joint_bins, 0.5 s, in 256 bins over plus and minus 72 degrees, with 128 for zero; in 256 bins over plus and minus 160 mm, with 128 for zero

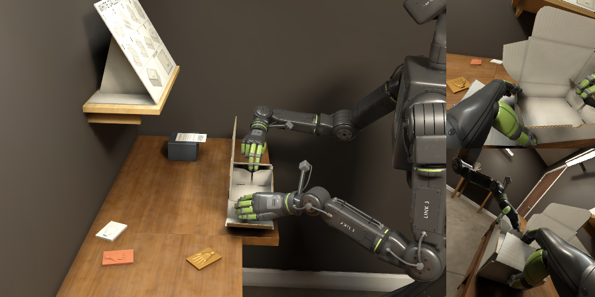R joints 38 18 -21 62 94 -87 -84, 507 -88 878, -2 50 -86, -5 86 50, 70, tips 15 2 124, 24 88 125, 7 87 125, -10 42 57, -22 41 52. L joints -10 15 -15 117 7 -39 61, 451 104 855, 40 -65 -65, -90 -42 -14, 96, tips 15 11 123, 24 -99 126, 4 -106 125, -12 -107 122, -28 -105 102. Torso joints 457. Base. Camera 205 1295 1593, 26 -87 -42, -95 -30 3

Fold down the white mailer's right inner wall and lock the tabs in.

127 125 133 121 137 125 121 197 128 129 128 128 127 128 128 128 128 128 127 133 128 127 132 128 128 128 128 128 128 128 222 128 128 128 128 129 128 128 128 128 128 128 128 128 128 128 128 128 128 128
